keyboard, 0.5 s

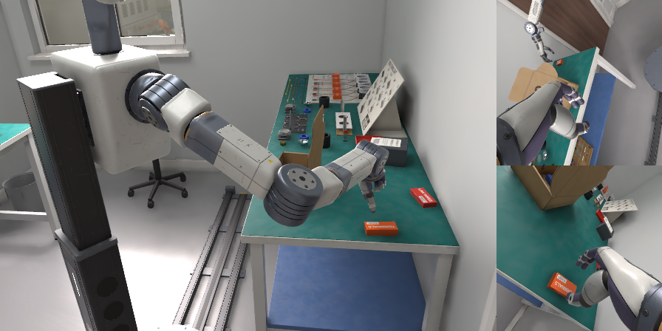R 321 657 1057, 24 97 -2, 10 0 100, 59, tips 15 9 124, 24 84 125, 6 84 125, -10 40 66, -21 39 59. L -198 597 1414, 19 97 17, -65 0 76, 36, tips 15 -21 125, 24 -72 126, 6 -73 126, -10 -40 67, -22 -39 60. Base. Camera 764, -2 44 90, 100 6 0

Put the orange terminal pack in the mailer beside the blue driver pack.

R> d27 f38 s4 x1
